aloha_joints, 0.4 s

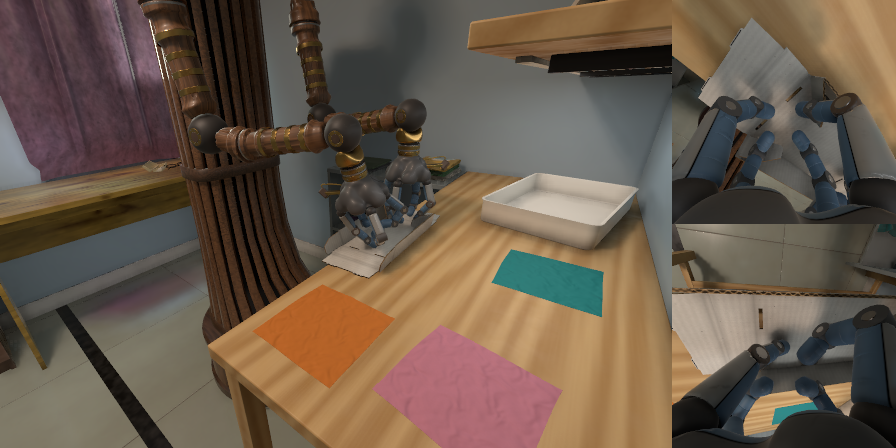R joints -29 5 15 93 8 -86 -40, 605 -55 821, 16 21 -96, 57 78 26, 16, tips 0 -1 178, 34 0 132, 0 35 132, -34 0 132. L joints -17 8 5 92 -1 -99 -164, 587 131 830, 0 0 -100, 100 7 0, 49, tips 0 35 177, 31 0 176, 1 -34 176, -31 0 176. Torso joints 546. Base. Camera 1010 -642 1178, -62 68 -40, 75 66 -4
[-0.292, 0.137, 0.084, 1.601, -0.016, -1.735, -2.869, 0.25, 0.000, 0.035, 0.177, 0.031, 0.000, 0.176, 0.001, -0.034, 0.176, -0.031, 0.000, 0.176, -0.504, 0.087, 0.266, 1.618, 0.146, -1.494, -0.695, 0.08, 0.000, -0.001, 0.178, 0.034, 0.000, 0.132, 0.000, 0.035, 0.132, -0.034, 0.000, 0.132, 0.546, 0.000, 0.000, 0.000]

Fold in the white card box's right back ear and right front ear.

[-0.304, 0.146, 0.074, 1.590, -0.016, -1.734, -2.846, 0.27, 0.000, 0.037, 0.178, 0.031, 0.000, 0.177, 0.000, -0.035, 0.177, -0.031, 0.000, 0.177, -0.504, 0.088, 0.266, 1.608, 0.144, -1.489, -0.696, 0.13, 0.000, -0.010, 0.184, 0.034, 0.000, 0.132, 0.000, 0.035, 0.132, -0.034, 0.000, 0.132, 0.545, 0.000, 0.000, 0.000]
